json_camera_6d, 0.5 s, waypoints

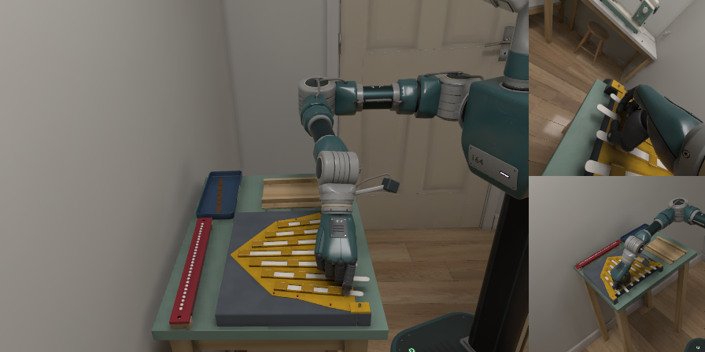R 158 207 812, 8 87 49, -14 50 -86, 7, tips 18 30 106, 19 60 107, 7 45 62, -10 42 56, -22 42 51. Base. Camera 1472, -7 -87 -49
{"arm": {"position": [0.158, 0.207, 0.812], "rotation": [0.988, 0.000, -0.156, -0.135, 0.498, -0.857], "gripper": 0.007, "thumb": [0.018, 0.030, 0.106], "index": [0.019, 0.060, 0.107], "middle": [0.007, 0.045, 0.062], "ring": [-0.010, 0.042, 0.056], "little": [-0.022, 0.042, 0.051]}, "base": [0.000, 0.000, 0.000]}

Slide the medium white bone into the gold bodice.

{"arm": {"position": [0.176, 0.207, 0.810], "rotation": [0.987, 0.010, -0.161, -0.145, 0.500, -0.854], "gripper": 0.009, "thumb": [0.018, 0.029, 0.107], "index": [0.018, 0.061, 0.108], "middle": [0.007, 0.045, 0.063], "ring": [-0.010, 0.041, 0.056], "little": [-0.021, 0.041, 0.051]}, "base": [0.000, 0.000, 0.000]}
